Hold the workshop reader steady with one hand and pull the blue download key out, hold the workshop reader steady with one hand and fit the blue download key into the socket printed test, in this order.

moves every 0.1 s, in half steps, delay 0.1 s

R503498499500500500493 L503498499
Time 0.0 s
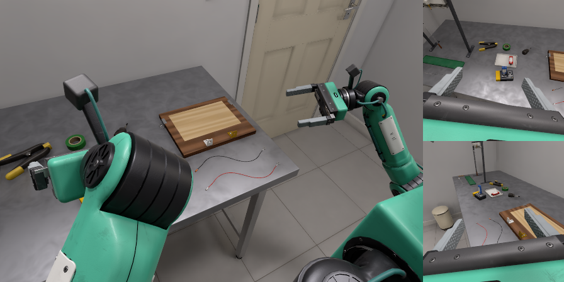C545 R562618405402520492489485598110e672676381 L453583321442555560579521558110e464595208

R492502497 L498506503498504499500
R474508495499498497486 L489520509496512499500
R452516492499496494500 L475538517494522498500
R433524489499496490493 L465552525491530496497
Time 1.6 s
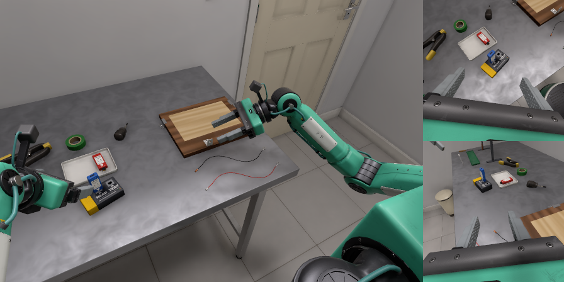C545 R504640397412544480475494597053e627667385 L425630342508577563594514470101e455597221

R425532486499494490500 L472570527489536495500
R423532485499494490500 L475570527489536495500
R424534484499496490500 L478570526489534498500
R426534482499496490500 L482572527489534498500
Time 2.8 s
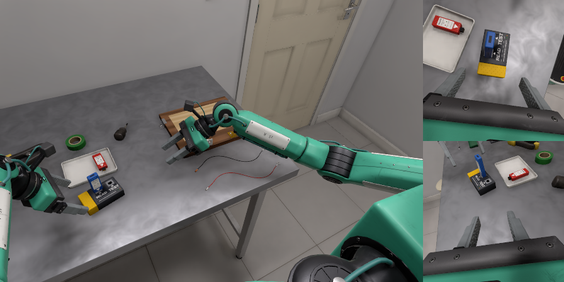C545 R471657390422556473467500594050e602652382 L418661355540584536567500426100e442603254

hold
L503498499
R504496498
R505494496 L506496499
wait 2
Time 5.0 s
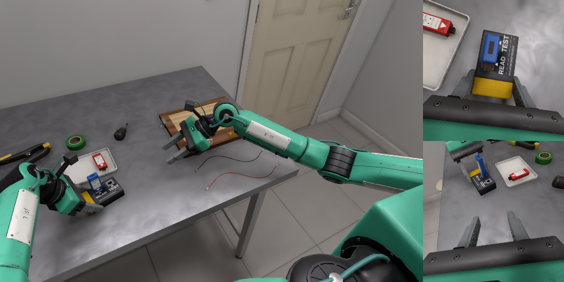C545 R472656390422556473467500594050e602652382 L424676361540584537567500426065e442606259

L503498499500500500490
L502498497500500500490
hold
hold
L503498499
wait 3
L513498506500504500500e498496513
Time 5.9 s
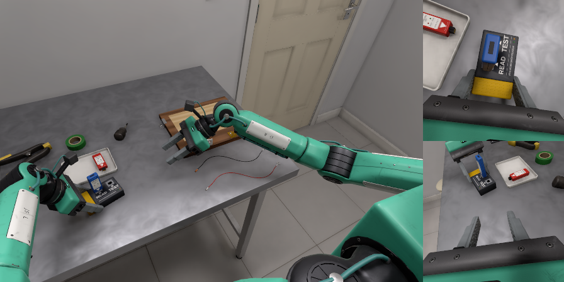C545 R472656390422556473467500594050e602652382 L424676361541584536567499426065e442606259

L524498514500508500500
L538498523500512500500
L547498526500516500500
L552498530500518500500
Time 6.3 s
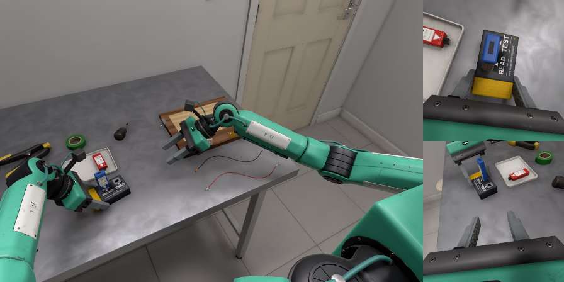C545 R472656390422556473467500594050e602652382 L431676365543584533561500421065e441606263

L552498530500516500500
L552498530500516500500
L552498530500518500500
L552498530500518500500
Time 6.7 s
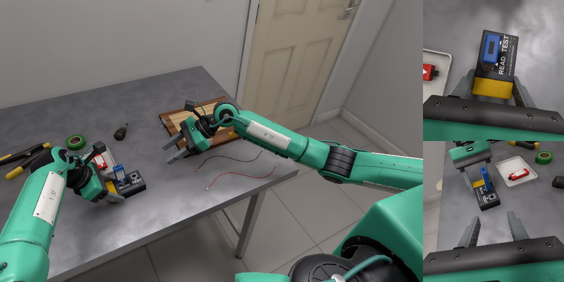C545 R472656390422556473467500594050e602652382 L441676372547584528551500414065e441608269

L552498530500516500500
L552498530500516500500
L551498529500516500500e501502546
L544498527500516500500
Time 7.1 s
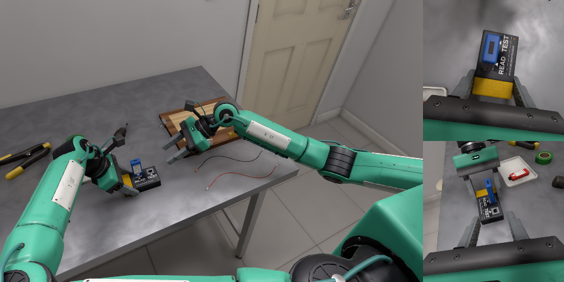C545 R472656390422556473467500594050e602652382 L452676378550584522540500408065e441609276

L538498523500512500500
L531498515500508500500
L522500510500506500500
L514508504499504502500
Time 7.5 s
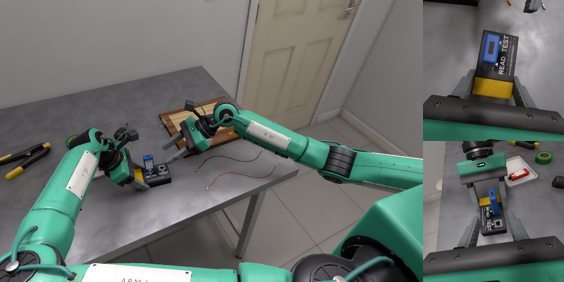C545 R472656390422556473467500594050e602652382 L458676382551584518534500406065e441609281

L507518500
L505520496
hold
hold
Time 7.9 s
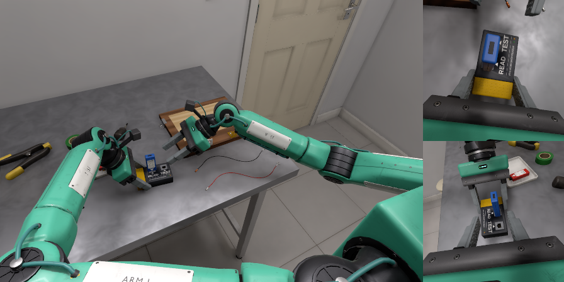C545 R472656390421556473467500594050e602652382 L458676382551584518533500406065e442609282

hold
R493504500
R482512498500500500494
R468520493e476480493
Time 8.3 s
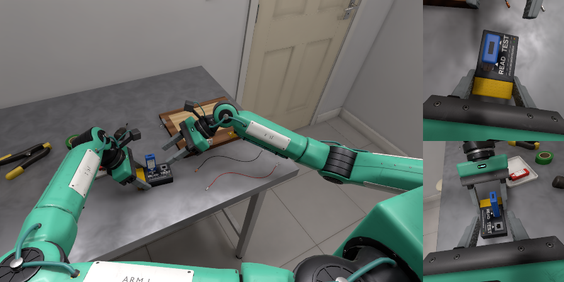C545 R470658389422556473467500594044e600652381 L458676382551584518533500406065e442609282

R462524492500502500494e473474497
R459528492e468474491
R462528489e464474489
R475516491e481466507
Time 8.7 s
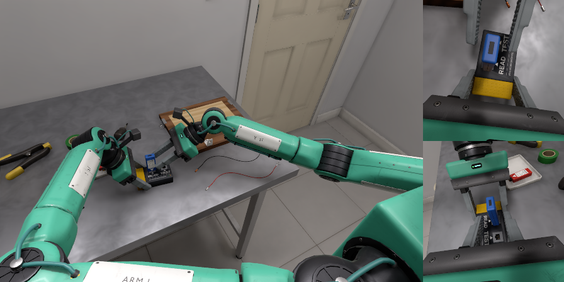C545 R463663388421556473468500595038e596648380 L458676382551584518533500406065e442610282

R492502497e498460528
Re507458536
Re507458533
Re505456529
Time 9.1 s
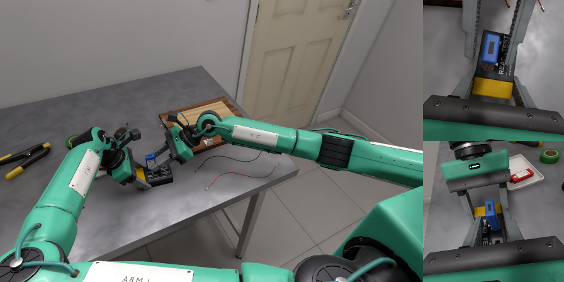C545 R460664387421556473468500595038e595638386 L458676382551584518533500406065e442609282

Re500454526
R501500498498500499495e497454519
R491508496e483466501
R479514491500500500494
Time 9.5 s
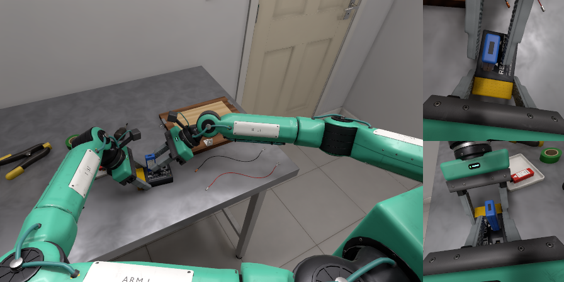C545 R460665387421556473468501595033e595629390 L458676382551584518533500406065e442609282

R478516490
R484510492
hold
R499502497
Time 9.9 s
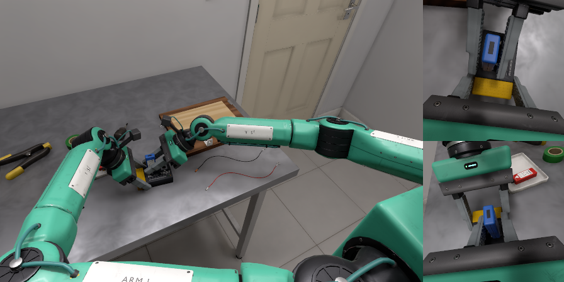C545 R456667386421556473468501595027e591630386 L458676382551584518533500406065e442609282

R502500501
hold
R503498499500500500492
R501498498501498498500
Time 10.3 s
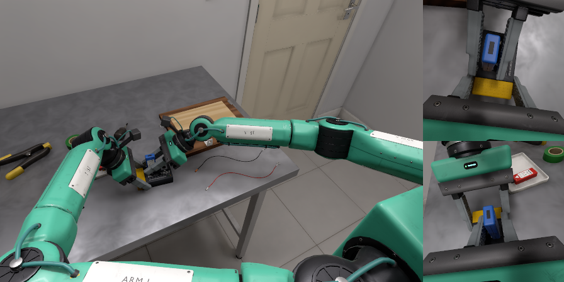C545 R456667386421556473468501595021e591630386 L458676382551584518533500406065e442609282

hold
R500498500
hold
R503500499500500500481
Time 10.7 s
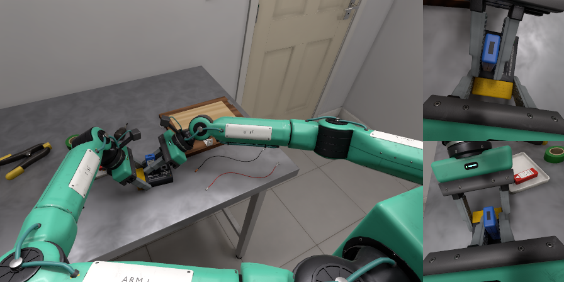C545 R456667386422557473467500595019e590629386 L458676382551584518533500406065e442609282

R503500499
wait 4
R503498499
R503494499
R503490499
R503486499
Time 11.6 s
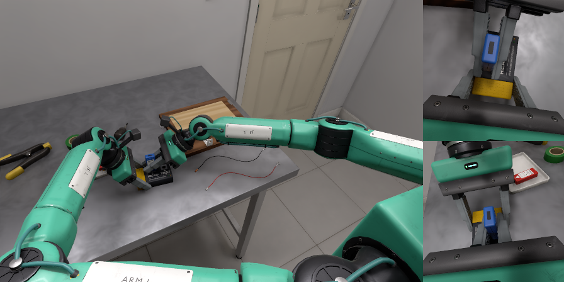C545 R456667386422557473467500595013e590629386 L458676382551584518533500406065e442609282

R503482499
R503480499
R503480499
R503488499
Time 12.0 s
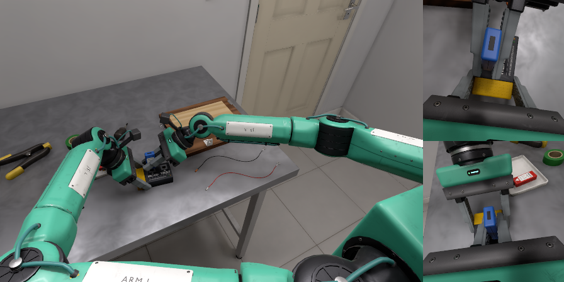C545 R456664386422557473467500595013e591628387 L458676382551584518533500406065e442609282

R502492501
hold
hold
hold
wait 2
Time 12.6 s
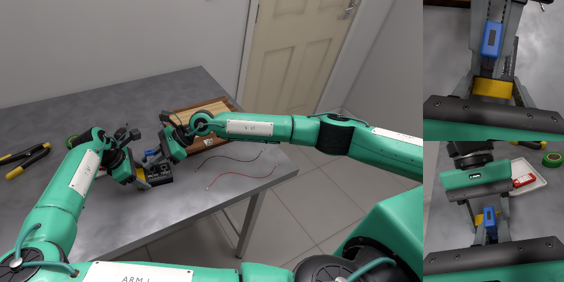C545 R456663386422557473467500595013e591627387 L458676382551584518533500406065e442609282

R501502498
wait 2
R502498501
hold
R504498501
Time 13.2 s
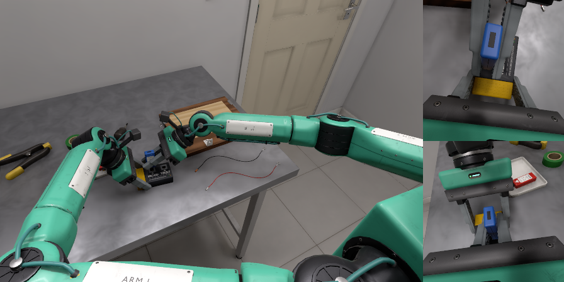C545 R456663386422557473467500595013e591627387 L458676382551584518533500406065e442609282

R515496503
R525494509
R536496511
R537500513
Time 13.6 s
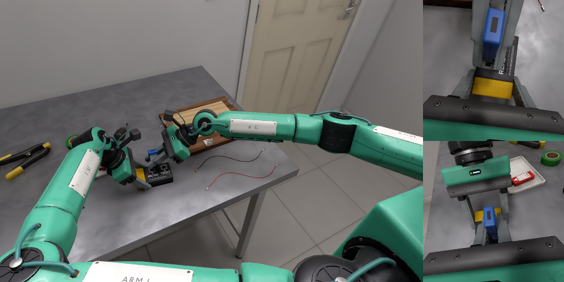C545 R460663387422557473468500595013e595628391 L458676382551584518533500406065e442609282

R532506509
R521508504
R511506502
hold
